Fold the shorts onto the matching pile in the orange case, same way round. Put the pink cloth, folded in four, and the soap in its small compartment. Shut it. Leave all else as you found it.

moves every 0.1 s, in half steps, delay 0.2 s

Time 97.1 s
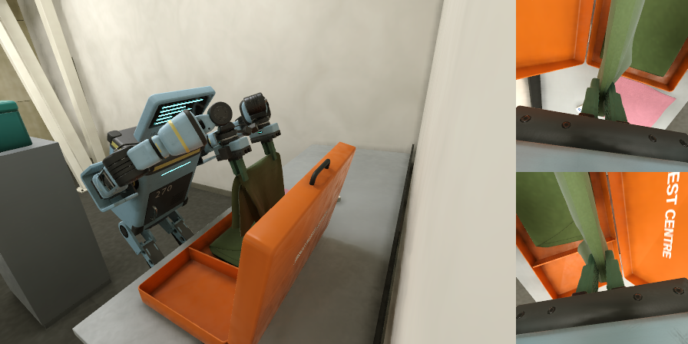C523 R480583436526595484581470450012e398560421 L507583480525596484418529550010e484564557

hold
hold
hold
hold
hold
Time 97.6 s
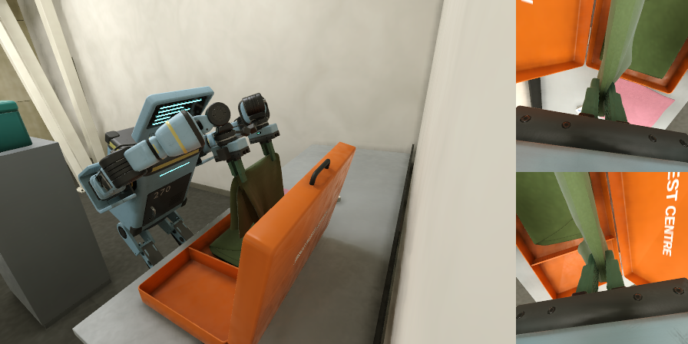C523 R480583435526595484581470450012e398560420 L507583479525596484418530550010e483564556

hold
hold
hold
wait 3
R507500496 L507500496
R515500491 L516500492
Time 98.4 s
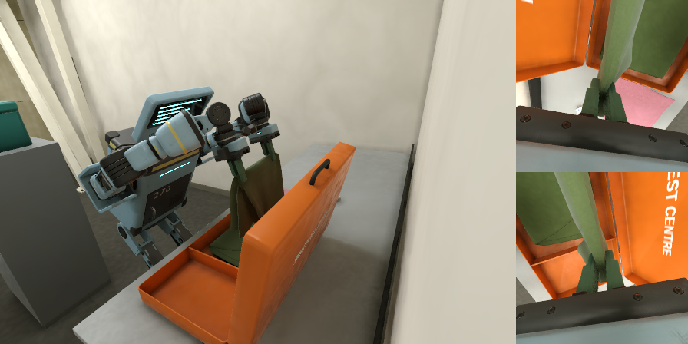C523 R480583435526595484581470450012e398560420 L507583479525596484418530550010e483564556

R523502488499500498500 L523502488499500498500
R528504485 L528504485
R530506484 L532506483498500497500
R531508482499500498500 L532508483
R531512482 L532510483500500496500
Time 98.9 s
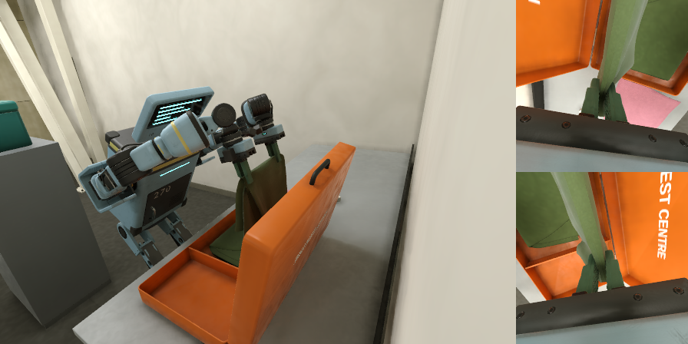C523 R486584431526595484581469450012e402561424 L513584475526595484419531550010e482565552

R529512483498500497500 L531510482
R527514484498500497495 L527514484498500497500
R526518485499500498495 L524518486
R523522488499500498495 L523522488
R519522489 L520522490499500498500
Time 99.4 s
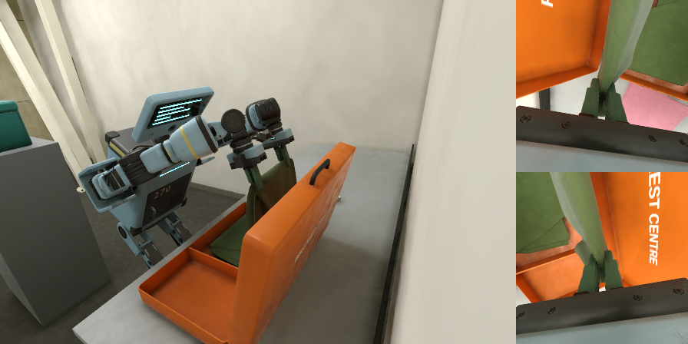C523 R494588427528595483581468451009e407564428 L521588471528594483419533549010e480567546

R513520490498500497500 L514520492
R508516493 L509516495499500498500
R504508495 L505508497
hold
hold
